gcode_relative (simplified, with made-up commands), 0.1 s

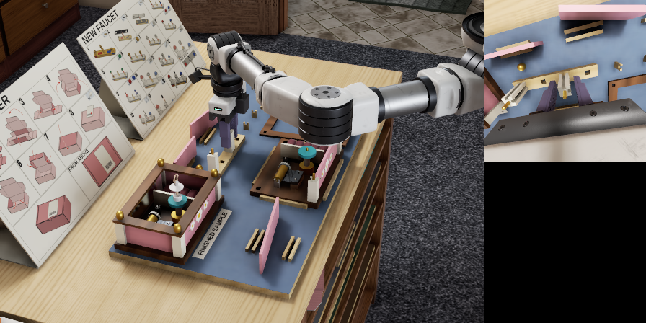R 761 123 62, 0 0 -100, 19 -98 0, 33. Base. Camera -72 1401 1060, 44 -69 -57, -86 -52 -2

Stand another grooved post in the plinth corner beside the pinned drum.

G91 G1 X0.0 Y0.0 Z0.0 A0.0 B0.0 C0.0 S10.0
